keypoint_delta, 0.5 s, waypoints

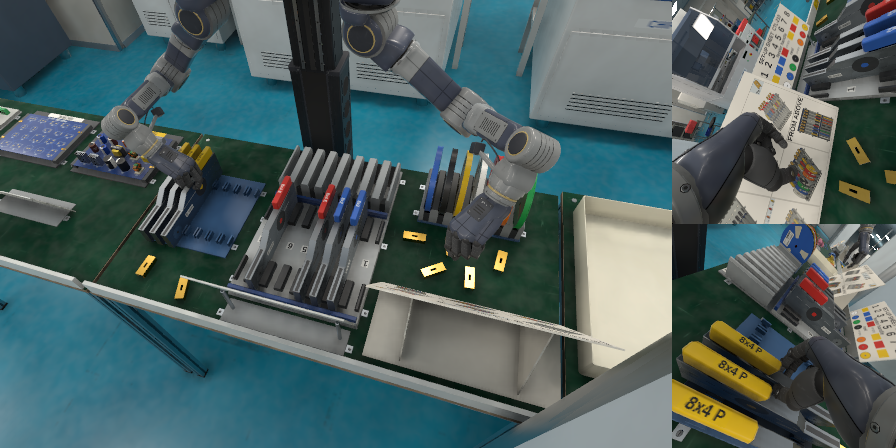R -470 825 773, 0 100 0, 95 0 -30, 13, tips 15 32 124, 23 60 125, 6 60 125, -10 40 64, -21 39 57. L 219 713 443, 8 99 -15, 88 0 47, 17, tips 15 -24 124, 15 -69 125, 6 -43 74, -10 -40 66, -22 -39 60. Base. Camera 1716, -5 80 59, 100 7 0

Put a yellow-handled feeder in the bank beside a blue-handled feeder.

R500481499512500497488500505t503523492i498488496m500489495r500500494l500500496 L500500500503500502495500497t500500500i500500500m500500499r500500500l500500499 B500500500
